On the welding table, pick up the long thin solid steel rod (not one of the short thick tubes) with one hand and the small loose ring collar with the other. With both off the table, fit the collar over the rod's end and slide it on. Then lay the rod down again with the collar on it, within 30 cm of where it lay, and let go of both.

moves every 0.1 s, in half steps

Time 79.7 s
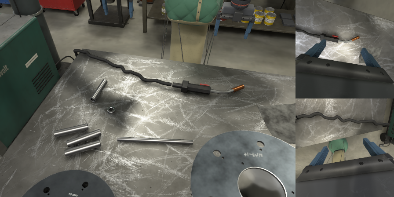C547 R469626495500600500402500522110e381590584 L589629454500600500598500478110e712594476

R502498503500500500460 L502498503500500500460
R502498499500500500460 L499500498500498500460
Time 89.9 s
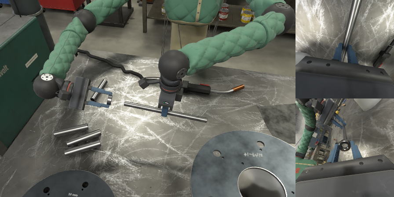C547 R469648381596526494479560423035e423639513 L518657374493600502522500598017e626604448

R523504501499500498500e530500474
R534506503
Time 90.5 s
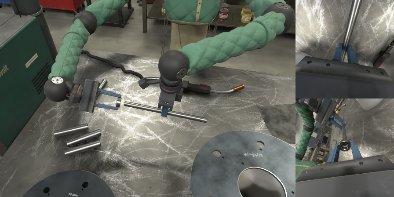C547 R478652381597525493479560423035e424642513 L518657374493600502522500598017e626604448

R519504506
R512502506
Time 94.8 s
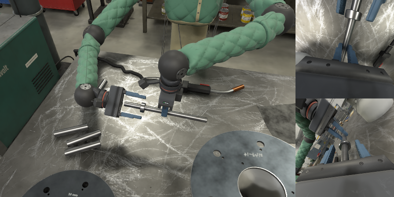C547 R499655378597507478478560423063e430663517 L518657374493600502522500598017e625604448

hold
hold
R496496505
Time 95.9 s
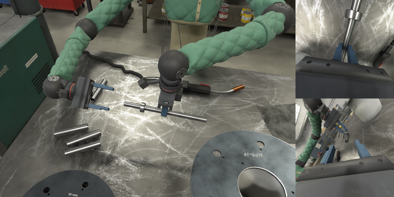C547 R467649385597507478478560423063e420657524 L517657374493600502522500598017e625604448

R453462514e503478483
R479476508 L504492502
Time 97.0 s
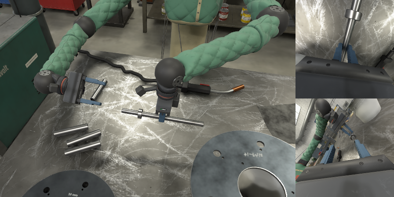C547 R462646386597507478478560423063e417655525 L515665372494600502516499599017e620608449

L472572481498484497500
L478572483499486498500
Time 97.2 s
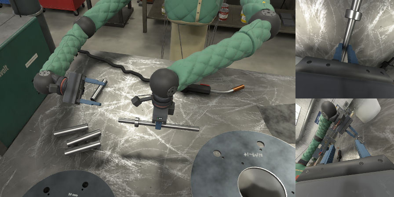C547 R462646386597507478479560423063e417655525 L511673369495600501510499599017e615612449

L486568490499490498500
L497562495
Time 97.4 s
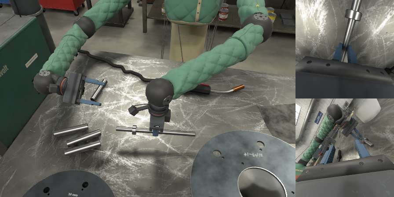C547 R462646386597507478479560423063e417655525 L509681368496600501506499600017e610616450

L503554500
R504496502 L504540502
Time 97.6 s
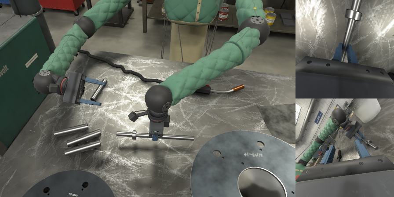C547 R462645386597507478478560423063e417655526 L509688367496600501506500600017e609619450

L502526503
L502508503
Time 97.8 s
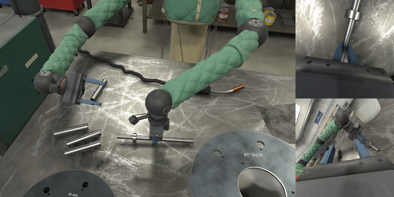C547 R462646386597507478478560423063e417655525 L509691367496600501506500600017e608621451

L502502503
L502498503
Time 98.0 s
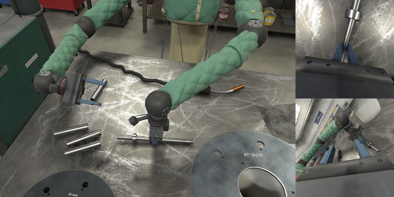C547 R462646386597507478478560423063e417655526 L509692367496600501506500600017e608622451

hold
hold
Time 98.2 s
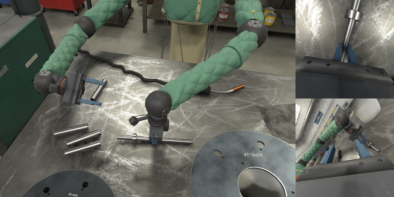C547 R462646386597507478478560423063e417655525 L509693368496600501506500600017e608622451

L504498502500500500538
hold
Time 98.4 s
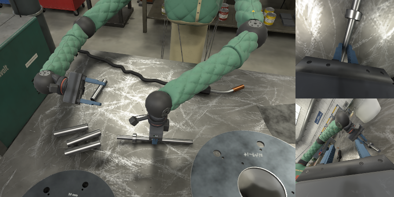C547 R462646386597507478478560423063e417655525 L509693367495600501506500600017e609622451

hold
hold
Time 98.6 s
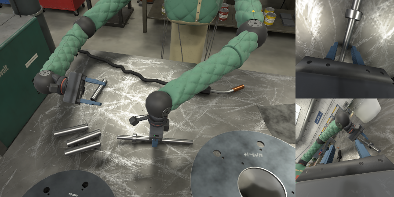C547 R462646386597507478478560423063e417655525 L509693367496600501506500600053e608622451

hold
hold
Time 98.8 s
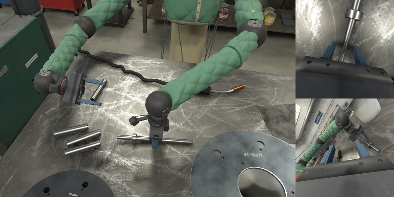C547 R462646386597507478478560423063e417655525 L509693367496600501506500600055e608622451

L502494503
L502484503
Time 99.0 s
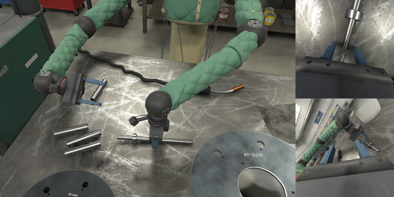C547 R462646386597507478478560423063e417655525 L509693368496600501506500600055e608622451

L502472503
L504448502
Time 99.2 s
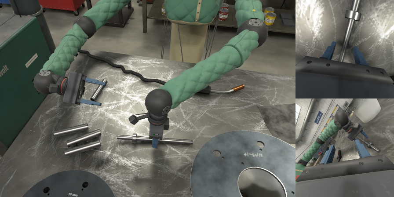C547 R462646386597507478478560423063e417655525 L509690368496600501506500600055e609621450

L502426503
L502406503
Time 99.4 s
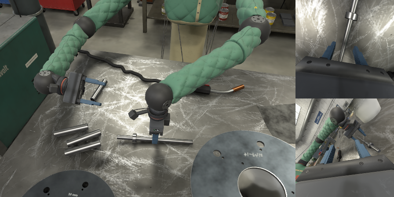C547 R462646386597507478478560423063e417655525 L509682368496600500506500600055e609617450

L502400503
L504402502
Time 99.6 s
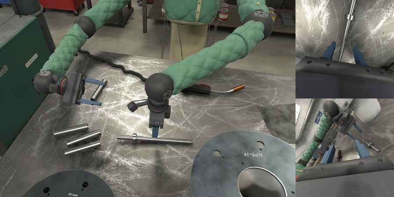C547 R462646386597507478478560423063e417655525 L509671368496600500506500600055e610612450

L504416502
L503438500
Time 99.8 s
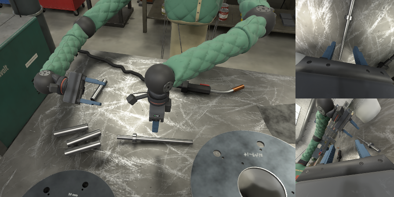C547 R462646386597507478478560423063e417655525 L509664368496600500506500600055e610608450

L503458500
L502480503
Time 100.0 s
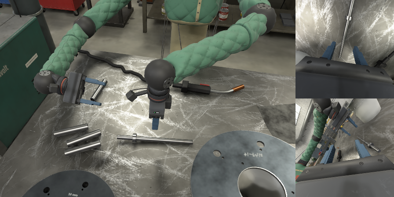C547 R462646386597507478478560423063e417655525 L509661367496600501506500600055e610606450

hold
hold
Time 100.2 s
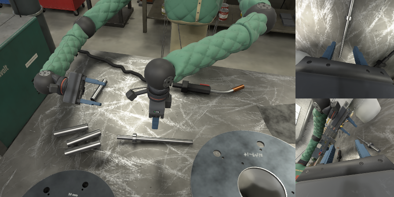C547 R462646386597507478478560423063e417655525 L509660368496600501506500600055e610605450

hold
hold
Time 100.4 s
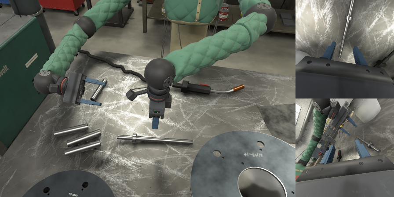C547 R462646386597507478478560423063e417655525 L509660368496600501506500600055e610605450

hold
hold
